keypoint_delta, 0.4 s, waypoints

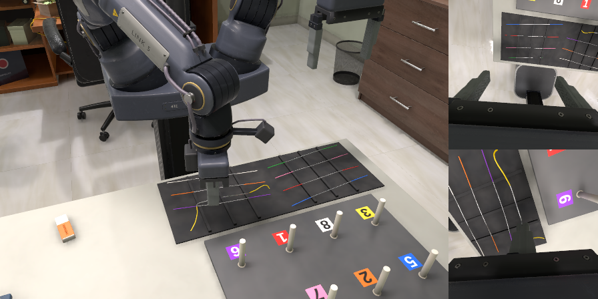R -22 469 489, 0 100 0, 9 0 -100, 0. L 218 271 664, 0 100 0, -93 0 -37, 110. Camera 1350, 0 59 81, 100 0 0

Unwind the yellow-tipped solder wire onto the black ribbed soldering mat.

R504537512500500500500500500 L500500500500500500500500500
